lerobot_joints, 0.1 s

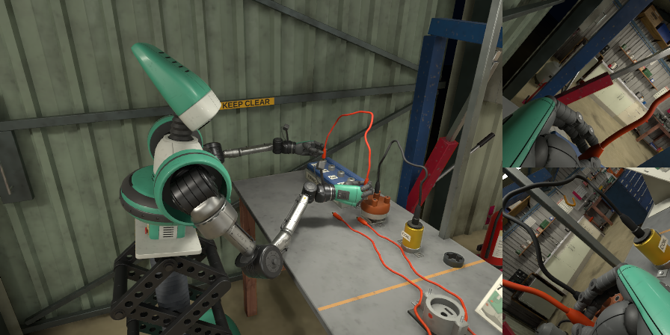R joints 40 10 -39 91 -48 -58 154, 695 -73 144, 92 38 -6, 38 -92 0, 10, tips 15 31 125, 24 56 125, 6 56 125, -10 43 56, -22 42 51. L joints 54 43 -32 60 130 -31 6, 732 296 144, 38 -92 -10, -92 -39 0, 9, tips 14 -30 124, 23 -55 125, 6 -54 124, -11 -43 56, -22 -42 51. Torso joints 208. Base. Camera -31 -971 673, 28 88 -39, 95 -32 -3
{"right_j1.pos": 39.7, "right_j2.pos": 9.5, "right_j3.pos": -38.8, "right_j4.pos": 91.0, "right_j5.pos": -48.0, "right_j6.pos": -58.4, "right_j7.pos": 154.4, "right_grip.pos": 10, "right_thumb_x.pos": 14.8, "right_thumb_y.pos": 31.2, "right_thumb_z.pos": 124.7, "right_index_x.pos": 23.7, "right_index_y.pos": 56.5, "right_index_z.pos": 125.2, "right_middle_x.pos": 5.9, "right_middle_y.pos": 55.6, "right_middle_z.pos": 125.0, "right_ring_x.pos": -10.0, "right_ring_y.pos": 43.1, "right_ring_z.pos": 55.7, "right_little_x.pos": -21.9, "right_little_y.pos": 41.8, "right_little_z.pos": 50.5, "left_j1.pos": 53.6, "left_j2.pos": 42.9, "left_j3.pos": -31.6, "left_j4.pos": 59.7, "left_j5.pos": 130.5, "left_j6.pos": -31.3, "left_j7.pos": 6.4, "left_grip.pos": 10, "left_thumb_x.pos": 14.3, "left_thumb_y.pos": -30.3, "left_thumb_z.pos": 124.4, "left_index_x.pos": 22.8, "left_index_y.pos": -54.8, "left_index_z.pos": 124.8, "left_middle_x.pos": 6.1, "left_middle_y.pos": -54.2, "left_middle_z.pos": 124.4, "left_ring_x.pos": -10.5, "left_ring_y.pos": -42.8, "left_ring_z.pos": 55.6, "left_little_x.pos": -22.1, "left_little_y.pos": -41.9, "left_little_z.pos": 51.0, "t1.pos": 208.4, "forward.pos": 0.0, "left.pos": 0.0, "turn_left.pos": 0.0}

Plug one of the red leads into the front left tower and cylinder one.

{"right_j1.pos": 39.4, "right_j2.pos": 9.4, "right_j3.pos": -38.9, "right_j4.pos": 90.5, "right_j5.pos": -48.5, "right_j6.pos": -58.1, "right_j7.pos": 155.1, "right_grip.pos": 0, "right_thumb_x.pos": 17.3, "right_thumb_y.pos": 56.4, "right_thumb_z.pos": 115.6, "right_index_x.pos": 21.1, "right_index_y.pos": 43.6, "right_index_z.pos": 119.7, "right_middle_x.pos": 5.3, "right_middle_y.pos": 44.3, "right_middle_z.pos": 119.2, "right_ring_x.pos": -10.2, "right_ring_y.pos": 43.3, "right_ring_z.pos": 55.6, "right_little_x.pos": -21.2, "right_little_y.pos": 40.9, "right_little_z.pos": 51.2, "left_j1.pos": 53.3, "left_j2.pos": 42.4, "left_j3.pos": -31.3, "left_j4.pos": 59.3, "left_j5.pos": 130.5, "left_j6.pos": -31.5, "left_j7.pos": 5.7, "left_grip.pos": 0, "left_thumb_x.pos": 16.9, "left_thumb_y.pos": -55.2, "left_thumb_z.pos": 115.3, "left_index_x.pos": 21.3, "left_index_y.pos": -45.9, "left_index_z.pos": 121.2, "left_middle_x.pos": 5.6, "left_middle_y.pos": -42.4, "left_middle_z.pos": 118.4, "left_ring_x.pos": -10.7, "left_ring_y.pos": -43.0, "left_ring_z.pos": 55.2, "left_little_x.pos": -21.6, "left_little_y.pos": -41.9, "left_little_z.pos": 51.2, "t1.pos": 208.3, "forward.pos": -0.1, "left.pos": -0.1, "turn_left.pos": 0.0}
